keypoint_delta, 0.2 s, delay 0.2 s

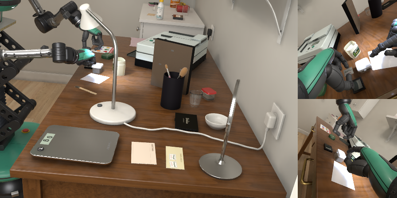R -224 482 1351, 24 86 45, 40 -51 76, 0, tips 33 78 95, 29 110 121, 5 40 64, -10 37 59, -22 38 55. L -214 443 1492, 14 98 -15, -99 15 7, 11, tips 16 -23 107, 19 -54 108, 6 -44 66, -10 -41 60, -22 -41 54. Base. Camera 529, 4 41 91, 100 -9 0

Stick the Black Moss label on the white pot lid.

R499500501502501499502501499t500500500i500501500m500500500r500500500l500500500 L545519458479500510471507512t500499499i501503498m500500500r500500500l501501501 B500500500
